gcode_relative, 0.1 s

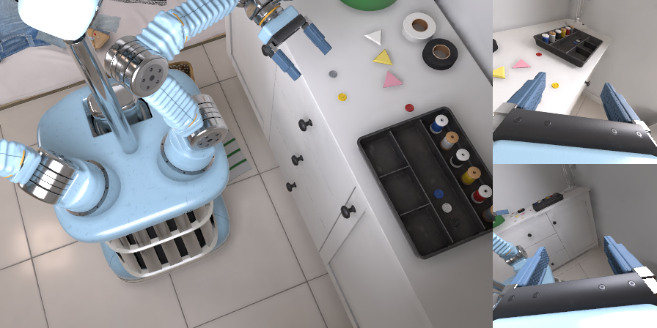R 384 -314 119, 34 91 -23, 92 -37 -12, 94. L 124 461 106, 88 37 -30, 40 -91 7, 94. Camera 690 81 1084, -36 14 -92, 37 93 0

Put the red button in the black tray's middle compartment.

T1 G91 G1 X-0.4 Y-0.4 Z0.5
T2 G91 G1 X0.3 Y-0.2 Z1.3
